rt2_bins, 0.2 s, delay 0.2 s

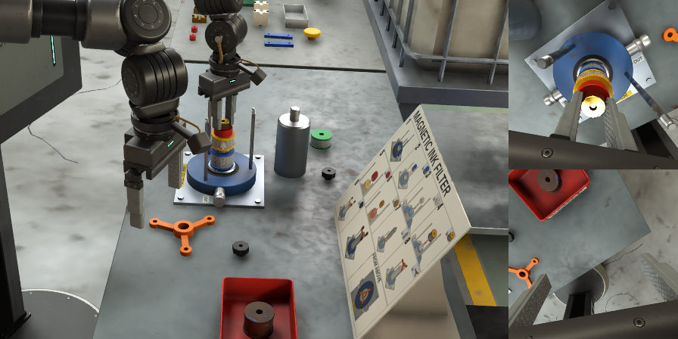R 563 -267 283, 0 0 -100, 0 -100 0, 110. L 455 231 155, 0 0 -100, -40 -92 0, 27. Base. Camera 1039 -1116 947, -30 80 -53, 92 38 5

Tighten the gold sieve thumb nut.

0 128 128 128 128 128 128 0 128 128 128 130 127 66 255 128 128 128
